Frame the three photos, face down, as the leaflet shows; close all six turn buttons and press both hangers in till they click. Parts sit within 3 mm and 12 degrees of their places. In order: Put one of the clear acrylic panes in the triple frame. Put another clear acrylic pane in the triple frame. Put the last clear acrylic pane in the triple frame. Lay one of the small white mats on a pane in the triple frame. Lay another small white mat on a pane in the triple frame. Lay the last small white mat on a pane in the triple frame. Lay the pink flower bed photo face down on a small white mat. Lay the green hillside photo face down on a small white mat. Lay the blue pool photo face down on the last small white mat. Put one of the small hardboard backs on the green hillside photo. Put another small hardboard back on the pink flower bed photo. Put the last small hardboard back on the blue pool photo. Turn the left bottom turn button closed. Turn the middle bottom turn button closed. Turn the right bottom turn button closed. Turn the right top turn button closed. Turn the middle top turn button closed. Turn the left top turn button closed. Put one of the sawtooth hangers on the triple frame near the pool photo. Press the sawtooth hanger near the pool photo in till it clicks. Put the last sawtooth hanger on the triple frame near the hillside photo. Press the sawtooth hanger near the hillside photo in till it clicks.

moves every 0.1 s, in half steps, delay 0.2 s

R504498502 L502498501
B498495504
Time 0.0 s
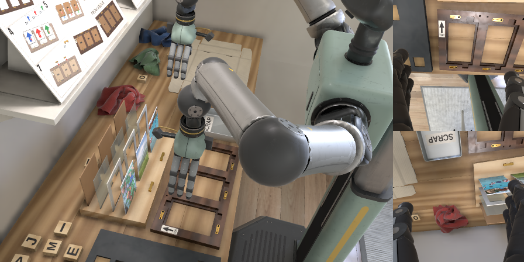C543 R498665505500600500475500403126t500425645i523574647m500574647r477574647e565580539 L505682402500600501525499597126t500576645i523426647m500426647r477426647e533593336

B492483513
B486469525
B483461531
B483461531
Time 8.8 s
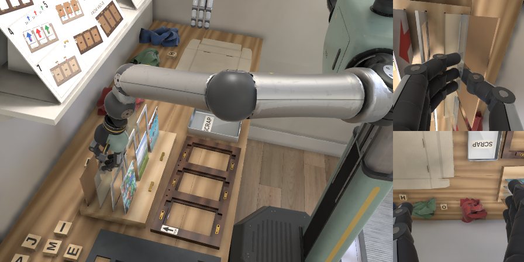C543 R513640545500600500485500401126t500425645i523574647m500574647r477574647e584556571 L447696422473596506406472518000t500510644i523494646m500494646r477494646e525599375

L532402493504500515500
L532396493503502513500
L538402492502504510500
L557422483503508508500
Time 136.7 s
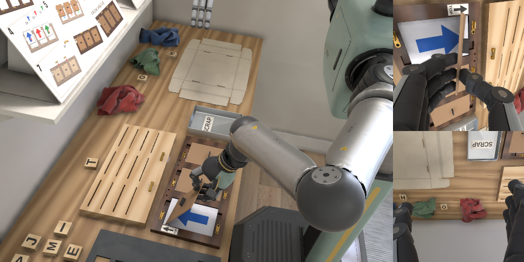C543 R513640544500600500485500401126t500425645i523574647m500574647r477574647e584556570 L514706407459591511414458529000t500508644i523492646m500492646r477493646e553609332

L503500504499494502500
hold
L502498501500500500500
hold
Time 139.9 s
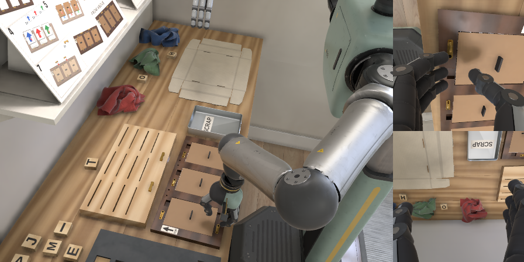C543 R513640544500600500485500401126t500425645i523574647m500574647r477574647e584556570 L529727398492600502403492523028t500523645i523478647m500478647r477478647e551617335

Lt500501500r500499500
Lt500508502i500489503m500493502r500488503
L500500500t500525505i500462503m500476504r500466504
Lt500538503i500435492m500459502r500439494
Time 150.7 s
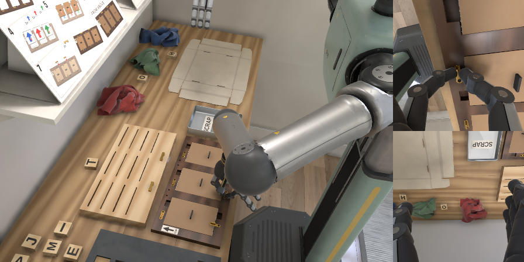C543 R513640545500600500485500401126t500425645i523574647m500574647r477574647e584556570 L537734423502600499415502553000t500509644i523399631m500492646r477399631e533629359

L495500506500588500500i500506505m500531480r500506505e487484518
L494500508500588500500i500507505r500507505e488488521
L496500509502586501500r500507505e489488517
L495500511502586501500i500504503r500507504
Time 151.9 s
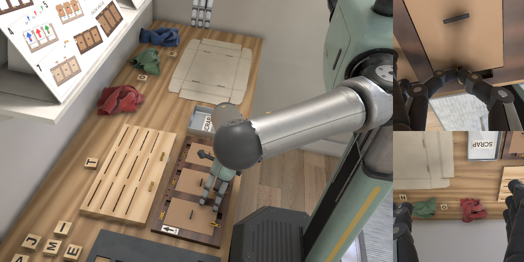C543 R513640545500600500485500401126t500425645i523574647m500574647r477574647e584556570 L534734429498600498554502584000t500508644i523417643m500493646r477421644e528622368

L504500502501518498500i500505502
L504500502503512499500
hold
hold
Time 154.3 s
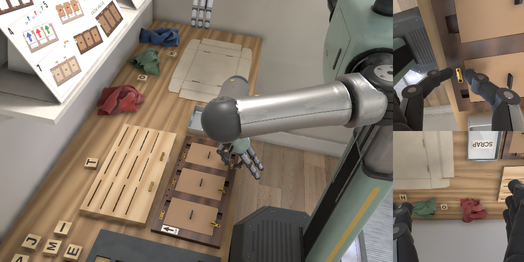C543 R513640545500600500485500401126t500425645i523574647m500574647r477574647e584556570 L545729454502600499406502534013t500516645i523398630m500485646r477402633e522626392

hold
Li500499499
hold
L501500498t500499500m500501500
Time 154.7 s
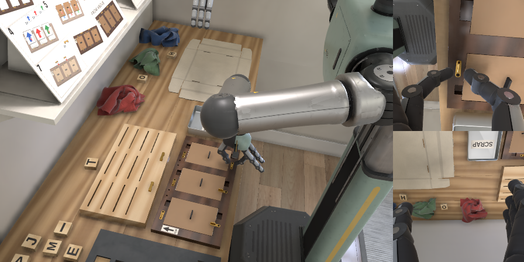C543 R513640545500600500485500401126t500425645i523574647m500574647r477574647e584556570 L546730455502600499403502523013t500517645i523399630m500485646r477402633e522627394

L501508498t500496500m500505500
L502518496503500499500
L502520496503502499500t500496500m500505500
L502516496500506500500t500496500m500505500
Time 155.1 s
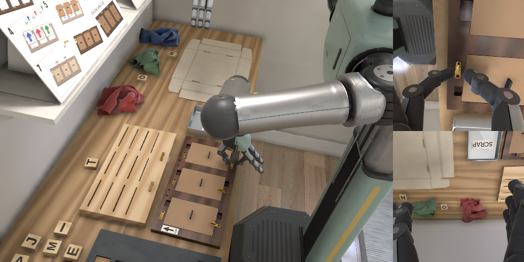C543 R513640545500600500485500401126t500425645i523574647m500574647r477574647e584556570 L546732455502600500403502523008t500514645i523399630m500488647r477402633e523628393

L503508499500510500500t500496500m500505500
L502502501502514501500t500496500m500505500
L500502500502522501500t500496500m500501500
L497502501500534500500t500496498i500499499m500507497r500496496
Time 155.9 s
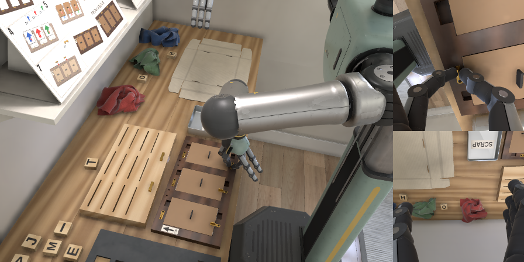C543 R513640545500600500485500401126t500425645i523574647m500574647r477574647e584556570 L544734456502600499423502564000t500509644i523403634m500494646r477402633e522627395

L494500508502588501500i500504503r500507505
L494500508500582500500i500503502r500507505
L496500507500564500500i500505503r500507504
L500500504502542501500i500503502r500506504
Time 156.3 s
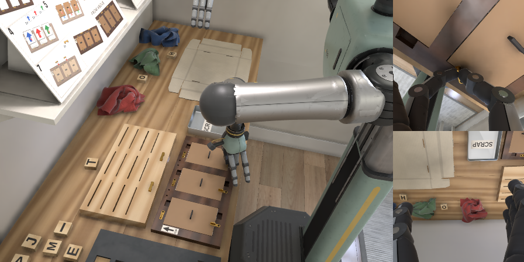C543 R513640545500600500485500401126t500425645i523574647m500574647r477574647e584556570 L543734457502600498476502597000t500509644i523409638m500494646r477409638e521622401

L501500503501532503500i500503502
L501500503501530503500i500504502r500505502
L501500503502530501500i500503501r500502501
L501500503502534501500
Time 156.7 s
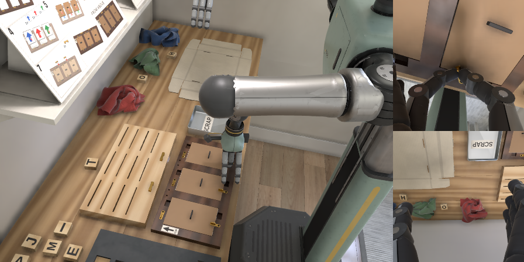C543 R513640545500600500485500401126t500425645i523574647m500574647r477574647e584556570 L542734458500600498503502600000t500509644i523413641m500494646r477415642e521620403

L502500505502554501500i500503501r500503502
L501500507500572500500i500505503r500503501e500480527
L503500508500572500500
L504500506502558501500i500505502
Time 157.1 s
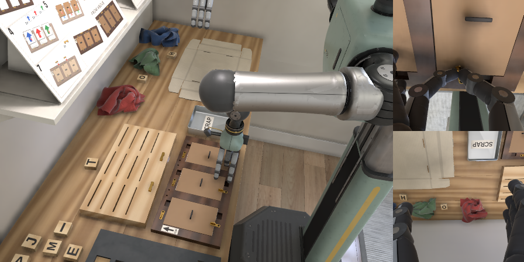C543 R513640545500600500485500401126t500425645i523574647m500574647r477574647e584556570 L542734460500600498540502592000t500509644i523417643m500494646r477418644e521617407

L504500502502534501500t500481490i500502501r500503501
hold
Li500501500
hold
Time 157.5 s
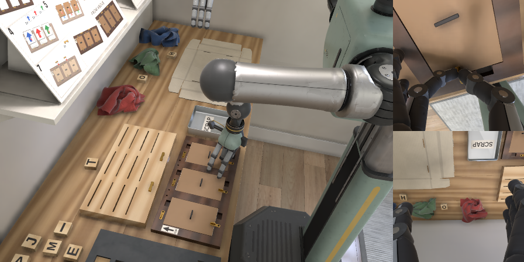C543 R513640545500600500485500401126t500425645i523574647m500574647r477574647e584556570 L542734461498600498563503577000t500509644i523421645m500493646r477421645e521615410

L501498498500500500500
hold
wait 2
L503500499502492501500t500484491m500528483
L504500502503484499500t500493497m500513494
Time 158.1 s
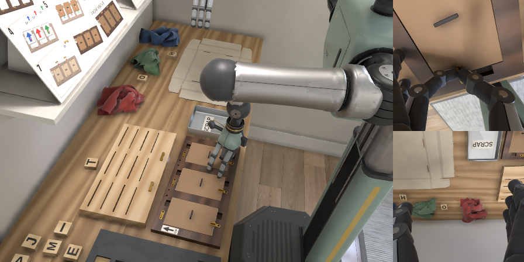C543 R513640545500600500485500401126t500425645i523574647m500574647r477574647e584556570 L542734461499600498563503578000t500509644i523423645m500493646r477422645e521615410

L504500502501474498500t500501500m500500501
L502500501500466500500m500499500
L502498501502460501500t500501500
L502496501502460501500t500501500m500499499
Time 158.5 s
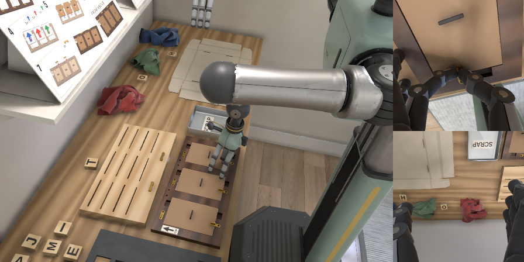C543 R513640545500600500485500401126t500425645i523574647m500574647r477574647e584556570 L542734461500600498551502586000t500509644i523423645m500492647r477422645e521617408

L498486499500462500500t500503500m500499499
L489478499497462501500t500504500m500497499
L470472503495452502500
L448476506493436501500t500503500i500488494m500496500r500488494
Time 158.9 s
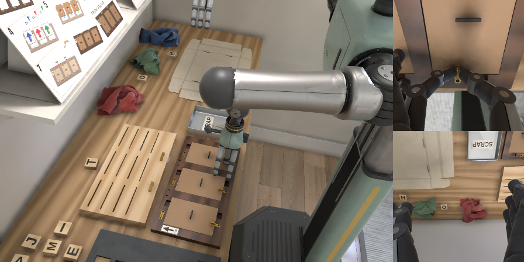C543 R513640545500600500485500401126t500425645i523574647m500574647r477574647e584556570 L542732461500600498527502596003t500510644i523423645m500490646r477422645e521618407

L429484508491420500500t500503501i500486492r500483491
L418494509488406497500t500503501i500483490m500498501r500481489
L413498509489400495500i500485490r500488491
L412498508489398495500i500488491r500494495
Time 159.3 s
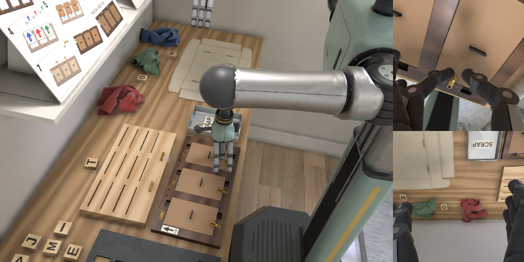C543 R514640545500600500485500401126t500425645i523574647m500574647r477574647e584556570 L529728463502600492472508596010t500514644i523413640m500486646r477410639e521618407

L414500507490400493500i500492494r500493494e506504529
L420504505493406492500r500492493e507504532
L438506503496430494500
L462510501499454497500r500497497
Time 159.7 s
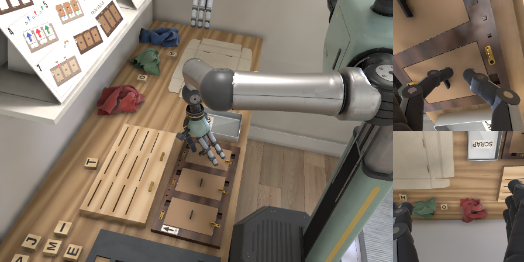C543 R513640545500600500485500401126t500425645i523574647m500574647r477574647e584556570 L510728465515598491415518550013t500516645i523398630m500485647r477402633e522620412

L483506498500478500500r500498498
hold
Lr500497497
hold
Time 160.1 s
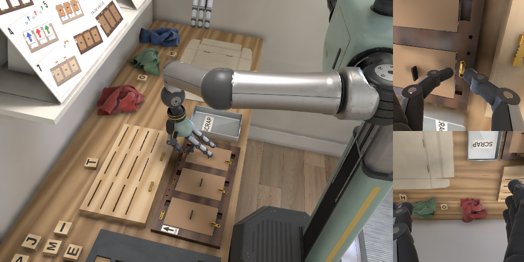C543 R513640545500600500485500401126t500425645i523574647m500574647r477574647e584556571 L503730466520598495405521523013t500516645i523398629m500485647r477399631e523623414

hold
L501498498
L501504498t500497500m500504500r500498498
L502512496t500496500m500505500
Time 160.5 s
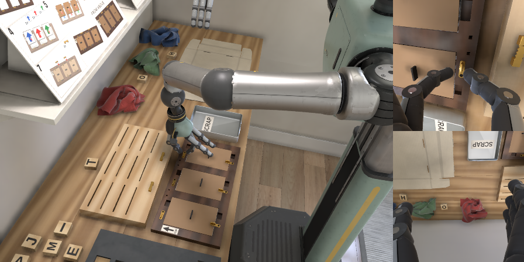C543 R513640545500600500485500401126t500425645i523574647m500574647r477574647e584556571 L503729466520598496405520523013t500516645i523398629m500485647r477399631e523623413

L502516496500498500500t500496500m500506500
L502516496500496500500t500496500m500506500
L501510498500492500500t500496500m500506500
L501504498500488500500t500496500m500505499
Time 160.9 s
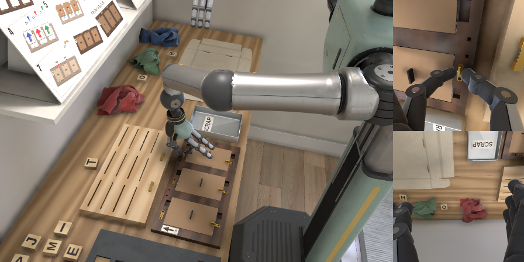C543 R513640545500600500485500401126t500425645i523574647m500574647r477574647e584556570 L503733465520598496404521521004t500512645i523398629m500491647r477400632e523625414

L504504497500480500500t500496500m500501499
L506502496502468501500t500501500m500504498
L509502495503450499500t500494497i500501501m500516492r500499499
L513502495501430498500t500486493i500504504m500528485r500502501
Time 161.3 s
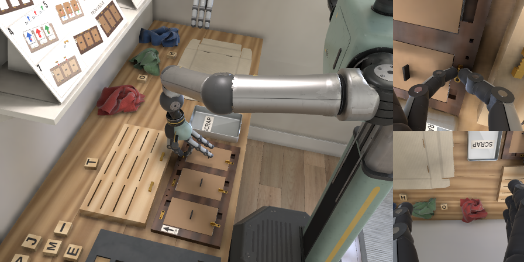C543 R514640545500600500485500401126t500425645i523574647m500574647r477574647e584556570 L502733466520598499402520506000t500509644i523398629m500491647r477400632e523627411

L516502495500418500500t500479488i500507506m500534478r500505504
L518502495500414500500i500508506m500532479r500506505
L518502500501412498500i500507505m500532480r500505503
L515502501501412498500i500506505r500503502
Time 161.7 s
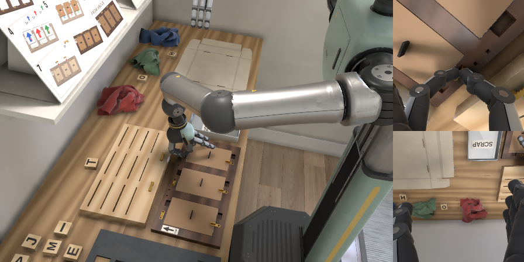C543 R513640545500600500485500401126t500425645i523574647m500574647r477574647e584556571 L504733465517598511414520453000t500509644i523403634m500494646r477407637e523632398

L514502503501412498500i500507504r500503502
L514502507500412500500i500507504r500506503e514528462
L513502509500412500500t500480489i500507504r500505503e513526473
L512500512500410500500i500507504e514530480
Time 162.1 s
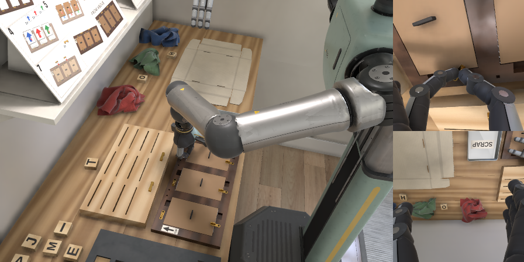C543 R513640545500600500485500401126t500425645i523574647m500574647r477574647e584556570 L507733466508598519459521411000t500509644i523412640m500494646r477411640e526639388

L510500512500418500500i500507504r500505502e513530491
L507500512502430501500e510524498
L505500509502454501500
L502500505500478500500i500502501r500505502
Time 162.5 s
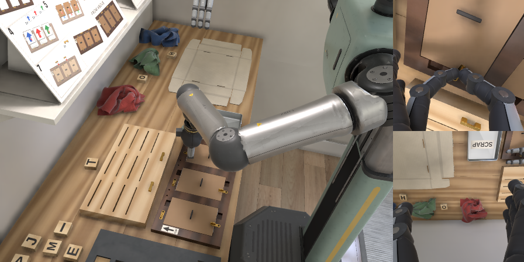C543 R513640545500600500485500401126t500425645i523574647m500574647r477574647e584556570 L508733468496598521516521404000t500509644i523419644m500494646r477418643e529644385

hold
hold
L502498501500500500500
hold
hold
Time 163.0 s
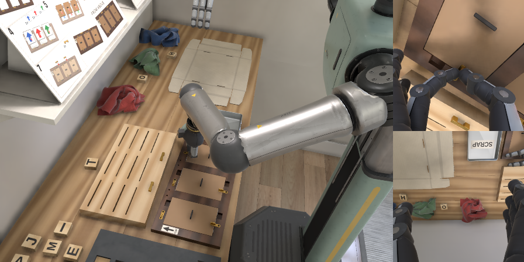C543 R513640545500600500485500401126t500425645i523574647m500574647r477574647e584556570 L508733468495598520524521405000t500509644i523421645m500494646r477422645e529645385

L502500501
L503498499500500500500
hold
hold
hold
L503498499500500500500
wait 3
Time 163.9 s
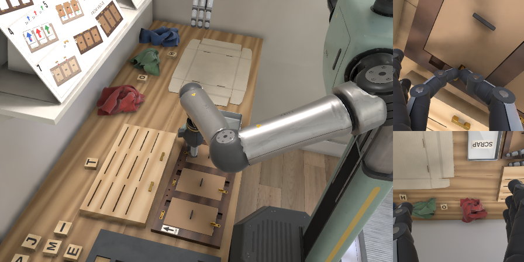C543 R513640545500600500485500401126t500425645i523574647m500574647r477574647e584556570 L508733468495598520523520405000t500509644i523421645m500494646r477423645e529645385

hold
L502500501502504501500t500488494m500519490
L501502503503514499500t500499499m500502499
L501500503503528499500t500501500m500499500
L501498503500538500500
L499498502500542500500t500500499m500499500
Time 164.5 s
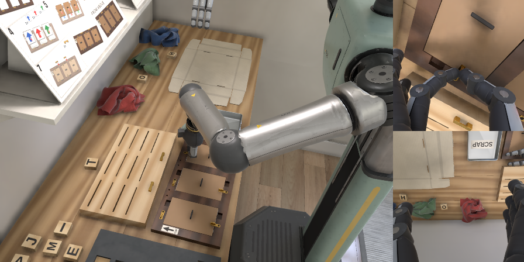C543 R514640545500600500485500401126t500425645i523574647m500574647r477574647e584556570 L508733469497598521516521404000t500511644i523421645m500494647r477423645e529644385

L500496500500542500500t500501500m500499500
L500486496500540500500t500503500m500495500
L497478487500540500500t500506500i500489494m500493500r500488494
L489476468500552500500i500483490m500493500r500486492
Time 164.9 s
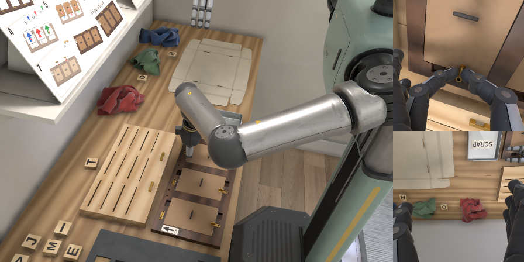C543 R513640545500600500485500401126t500425645i523574647m500574647r477574647e584556570 L508732469503598521486521403003t500513644i523421645m500492647r477423645e527641387

L482478446500568500500t500504501i500483489r500483490
L476486430500584500500t500501501i500486490r500485489e487454494
L473494424500594500500t500499501i500492493r500488491
L472496422500598500500i500492493r500493495e484444514
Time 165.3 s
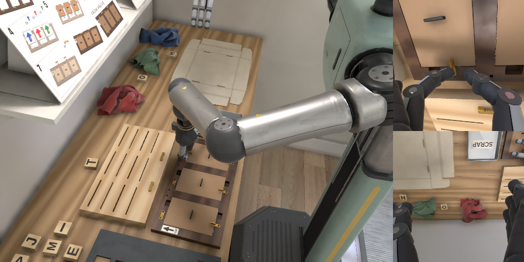C543 R514640545500600500485500401126t500425645i523574647m500574647r477574647e584556570 L505728461512598518445521419014t500518644i523405636m500485647r477408637e525633384

L474498421500600500500t500499500i500496496e482444522
L473498422499600502500i500496496r500498499
L477502429499592502500i500496496r500499499
L483506445500570500500i500498498
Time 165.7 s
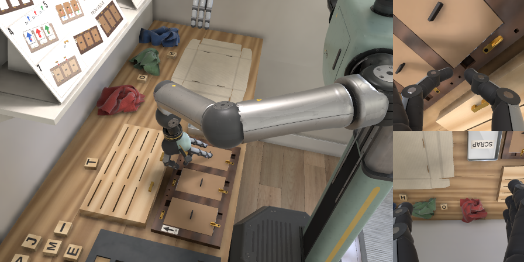C543 R513640545500600500485500401126t500425645i523574647m500574647r477574647e584557570 L499728444520598505405521477014t500517645i523401632m500485647r477398630e522622386

L489510463500544500500
L495506482499522502500r500498498
Li500498498
hold
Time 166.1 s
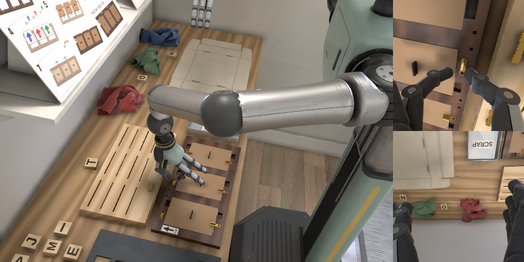C543 R513640545500600500485500401126t500425645i523574647m500574647r477574647e584556570 L495729433520598496404520521014t500517645i523403634m500485647r477400632e522620388

Li500498498
L504500502t500498500i500494495m500502500r500498498
L504508502501500498500t500495500i500493494m500505500
L504516502502498496500
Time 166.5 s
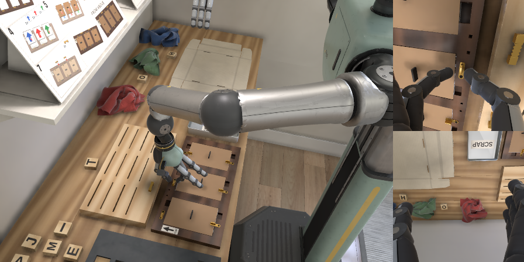C543 R513640545500600500485500401126t500425645i523574647m500574647r477574647e584556570 L495729433519598495405520523014t500517645i523404635m500485647r477399631e522620388

L502518501501496498500t500495500m500505500
L500514500500494500500t500495500m500505500
L503508499500490500500t500495500m500505500
L505506498500486500500t500496500m500505500
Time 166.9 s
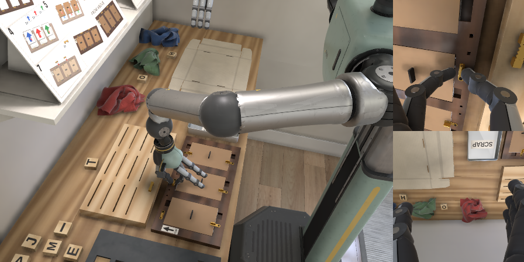C543 R513640545500600500485500401126t500425645i523574647m500574647r477574647e584556570 L495733433521598496405521521004t500512645i523399630m500490647r477400632e522622389

L508506497500476500500t500497499i500499499m500507497
L508506497500462500500t500495497i500501501m500511494r500499499
L513506497501442498500t500492497i500503502m500514494r500501501
L517504497501422498500t500492497i500503503m500514494r500502501
